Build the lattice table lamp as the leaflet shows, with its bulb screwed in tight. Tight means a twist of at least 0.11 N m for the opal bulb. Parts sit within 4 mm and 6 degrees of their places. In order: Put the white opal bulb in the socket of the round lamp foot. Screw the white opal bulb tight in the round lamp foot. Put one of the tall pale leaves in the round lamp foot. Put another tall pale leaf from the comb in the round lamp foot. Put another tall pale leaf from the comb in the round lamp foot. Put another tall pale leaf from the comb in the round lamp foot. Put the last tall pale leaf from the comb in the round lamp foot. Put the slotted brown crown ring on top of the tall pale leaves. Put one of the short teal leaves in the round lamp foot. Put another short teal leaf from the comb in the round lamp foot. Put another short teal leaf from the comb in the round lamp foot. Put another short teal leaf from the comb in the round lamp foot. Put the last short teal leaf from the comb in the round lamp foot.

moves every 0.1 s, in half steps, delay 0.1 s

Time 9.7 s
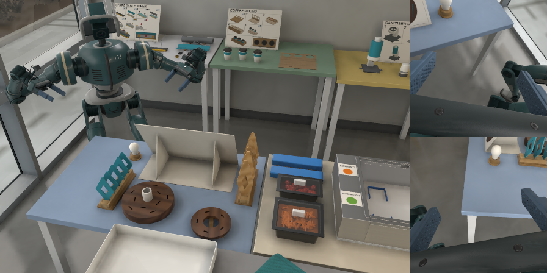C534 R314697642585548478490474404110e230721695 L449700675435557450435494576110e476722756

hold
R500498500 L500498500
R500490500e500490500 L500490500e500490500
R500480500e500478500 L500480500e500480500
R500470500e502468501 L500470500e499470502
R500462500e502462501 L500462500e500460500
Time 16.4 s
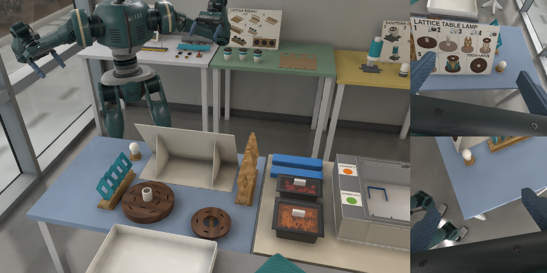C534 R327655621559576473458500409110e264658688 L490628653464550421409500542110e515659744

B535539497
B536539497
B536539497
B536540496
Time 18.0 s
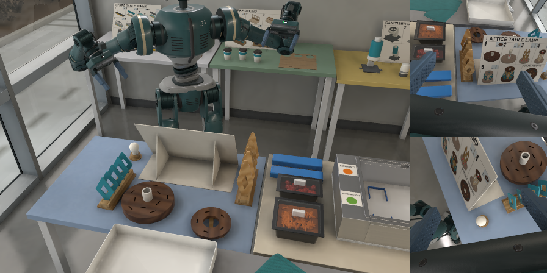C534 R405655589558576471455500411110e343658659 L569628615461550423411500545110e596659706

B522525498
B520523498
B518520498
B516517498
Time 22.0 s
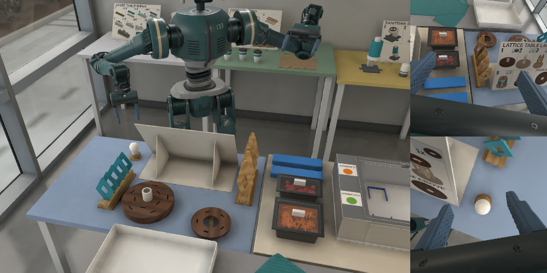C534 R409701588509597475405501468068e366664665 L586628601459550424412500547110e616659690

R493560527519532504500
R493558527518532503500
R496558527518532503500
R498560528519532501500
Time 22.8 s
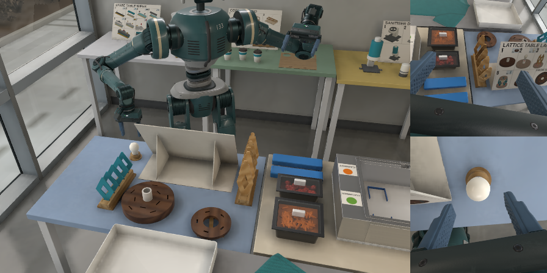C534 R406727599500600499401500513067e368668664 L586628601459550424412500547110e616659690

hold
hold
hold
R501526498498500499497
R502554497497500500493
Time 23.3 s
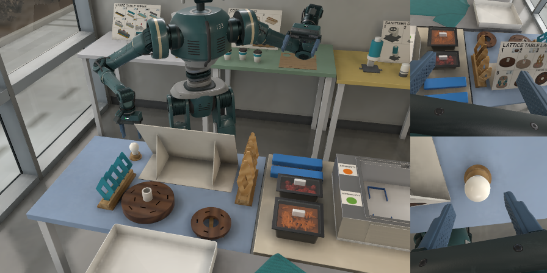C534 R407729600501600500401500515067e369669664 L586628601459550424412500547110e616659690

R501572498
R501574498
R501564498
R500544500
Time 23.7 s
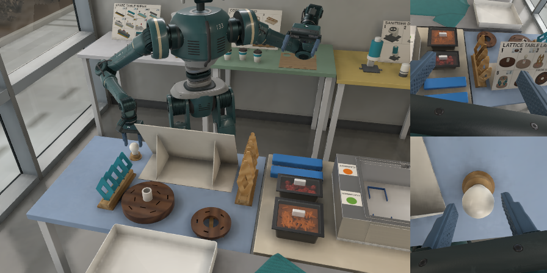C534 R407743599500600499401500515060e371673664 L586628601459550424412500547110e616659690

R502522501
hold
hold
R498498499500500500460
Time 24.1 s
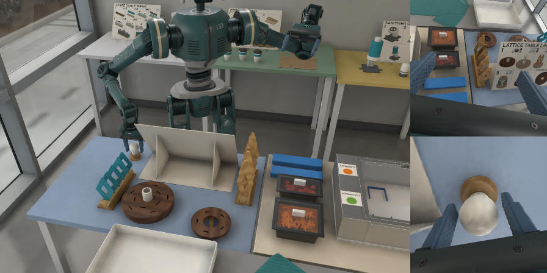C534 R407749599500600499401500515060e372675664 L586628601459550424412500547110e616659690

R498500499500500500460
R500500500500500500460
R500500500500500500460
R500500500500500500490
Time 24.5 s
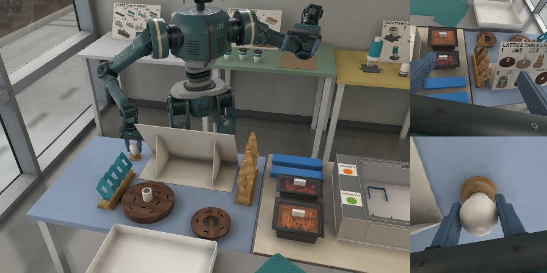C534 R407748599500600499401500515044e372675664 L586628601459550424412500547110e616659690

R500500500500500500490
R500500500500500500490
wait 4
R500476500
R498450499500502500500
R494438491500506500500
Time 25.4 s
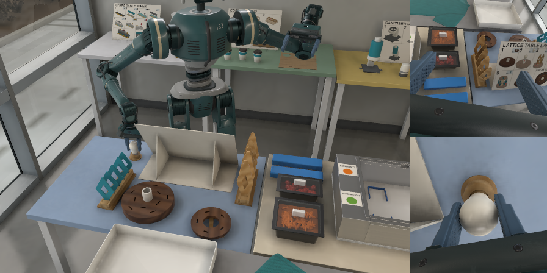C534 R407745599500600499401500515043e372674664 L586628601459550424412500547110e616659690

R491434481500510500500
R485424465502516501500
R482416453502522501500
R483414444500526500500
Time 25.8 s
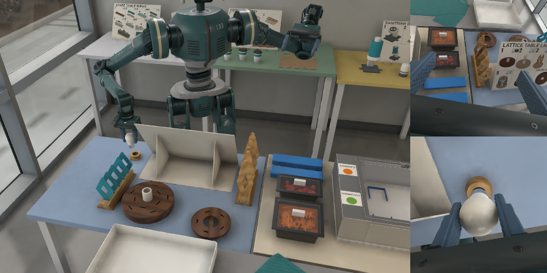C534 R405730594500600499403500524043e369671661 L586628601459550424412500547110e616659690

R487418439500524500500
R492424431500522500500e487476422
R502438428500518500500e482456414
R513456426500512500500e490454410
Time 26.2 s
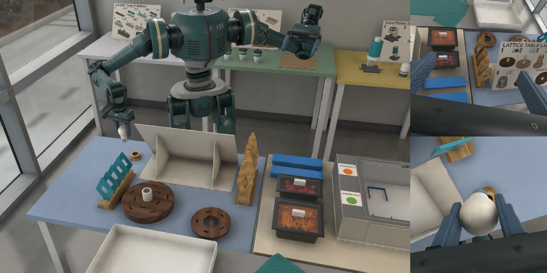C534 R402713580500600499409500541043e367668648 L586628601459550424412500547110e616659690

R524474424e502464411
R533492425501498498500e513478416
R536506428501494498500e527502424
R542518427498490499500e547534430
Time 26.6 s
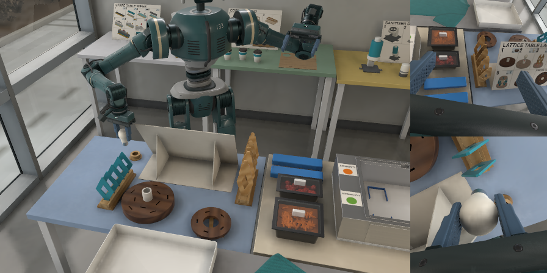C534 R408708564500600501410500543043e367660629 L586628601459550424412500547110e616659690

R550528418498484499500
R556534414500480500500
R554536413498478499500
R554540413498474499500
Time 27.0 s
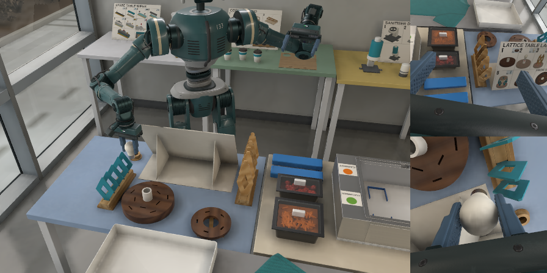C534 R418714547500600501405500533043e379668613 L586628601459550424412500547110e616659690

R551540414497474500500
R550542413497472500500
R546540415496472499500
R540538426496476499500
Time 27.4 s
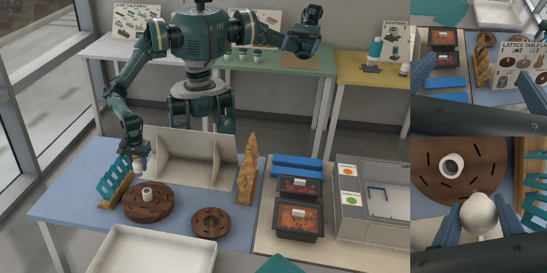C534 R426721531500600501401500517043e396672599 L586628601459550424412500547110e616659690

R532534444497482500500
R521526466497486500500
R510514485
R504506498
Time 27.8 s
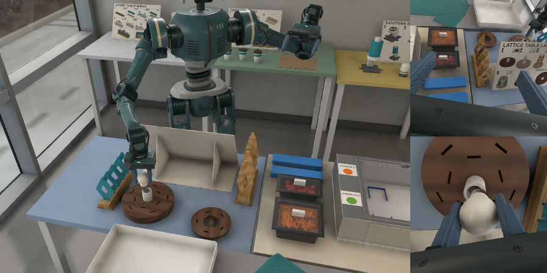C534 R433727518500600499400500503043e409670590 L586628601459550424412500547110e616659690

hold
hold
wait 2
R502502501
hold
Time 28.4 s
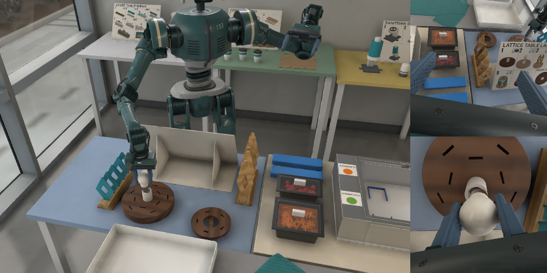C534 R433728518500600499400500503043e409670590 L586628601459550424412500547110e616659690

R501502498
hold
R500500500
hold
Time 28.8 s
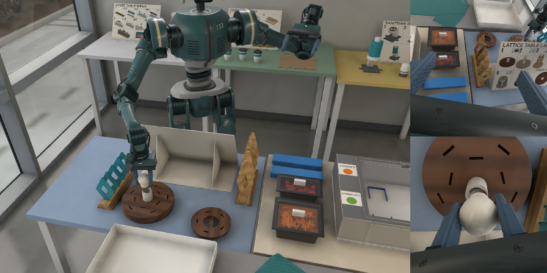C534 R433728518500600499400500502043e410670590 L586628601459550424412500547110e616659690

R503502502
R507506505
R508508503
R503510502
R500510500
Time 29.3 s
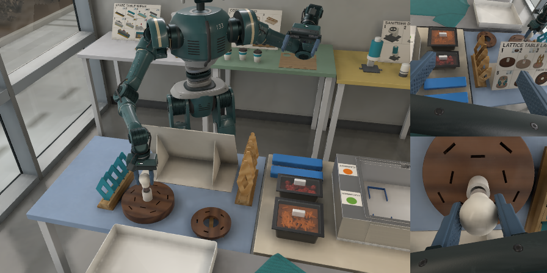C534 R434729519500600499400500502043e410671590 L586628601459550424412500547110e616659690

R500512500
R501512498
R502512501
R500510500
